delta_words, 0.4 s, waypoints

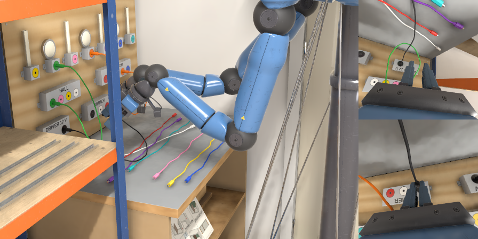R -281 576 1807, -66 69 28, -39 0 -92, 11. L -233 531 1552, -70 71 9, -13 0 -99, 24. Base. Camera 690, -1 32 95, 100 2 0

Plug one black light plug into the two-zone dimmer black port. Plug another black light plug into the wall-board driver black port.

R left 7 down 1 away 3 tipright 1 close 11 L right 0
